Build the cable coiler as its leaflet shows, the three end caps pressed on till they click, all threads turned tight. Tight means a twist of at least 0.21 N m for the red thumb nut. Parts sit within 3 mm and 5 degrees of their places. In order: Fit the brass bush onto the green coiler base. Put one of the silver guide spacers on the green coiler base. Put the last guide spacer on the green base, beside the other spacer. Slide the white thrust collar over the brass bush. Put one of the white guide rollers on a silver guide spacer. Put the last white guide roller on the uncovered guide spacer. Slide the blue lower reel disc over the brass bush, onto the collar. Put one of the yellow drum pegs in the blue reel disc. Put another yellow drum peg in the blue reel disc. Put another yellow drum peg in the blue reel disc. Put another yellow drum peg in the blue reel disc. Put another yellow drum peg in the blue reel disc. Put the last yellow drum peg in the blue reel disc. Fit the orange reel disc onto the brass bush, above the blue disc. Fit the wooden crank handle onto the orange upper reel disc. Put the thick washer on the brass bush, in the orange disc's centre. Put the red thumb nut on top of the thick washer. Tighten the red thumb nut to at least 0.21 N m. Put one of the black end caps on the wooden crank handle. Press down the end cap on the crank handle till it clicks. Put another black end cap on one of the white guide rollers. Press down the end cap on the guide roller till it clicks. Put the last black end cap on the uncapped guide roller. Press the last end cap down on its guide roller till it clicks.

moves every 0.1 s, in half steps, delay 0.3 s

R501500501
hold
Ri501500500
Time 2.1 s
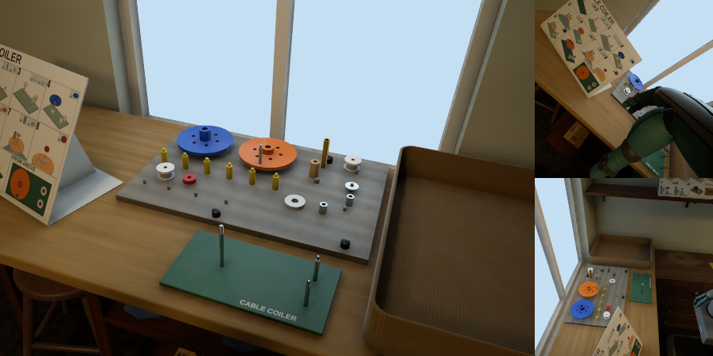C535 R389572360500600500534500594080t513490603i520589604m505590605e424543270

Rm501500500
Ri502500500m502500500
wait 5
R504494501
R504480501e500482500
R501460501e500464500
R501442501e499448501
R501434501e499442501
R501436501e499442501
R503444500e500442500
R503460500e501450499
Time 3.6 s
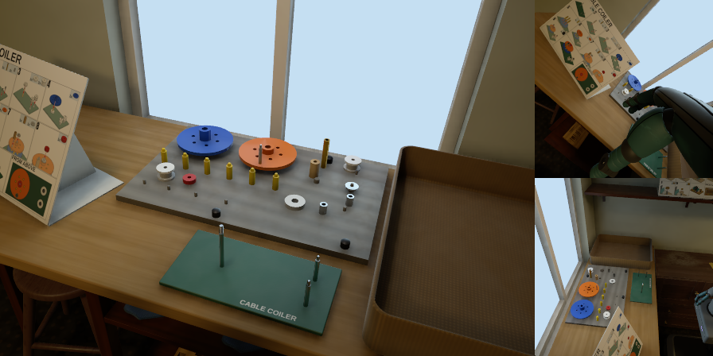C535 R389567360500600500534500594080t513490603i520589604m505590605e424539271

hold
hold
hold
R503498503
hold
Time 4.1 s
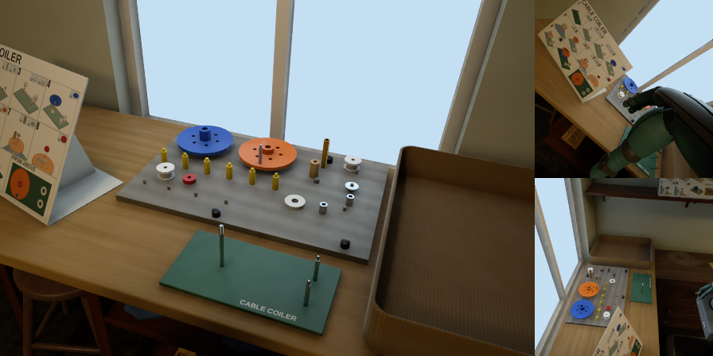C535 R389557360500600500534500594080t513490603i520589604m505590605e424528270

hold
R503500506499500501500
R509506522496500504500
R521518553492498509500
R543534594489498514500
R575552636488500519500
R612572666491504521500
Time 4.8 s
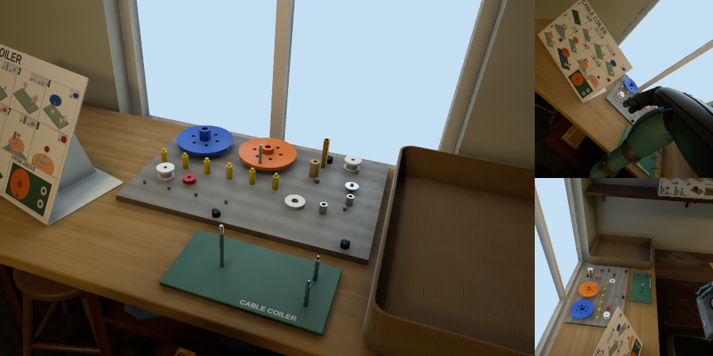C535 R390557361500600499534501594080t513490603i520589604m505590605e424528271

R655590682496510518500
R699602680503516508500
R732608659508522497500
R746602625511524486500e495516626
R737588589512524479500e499520608
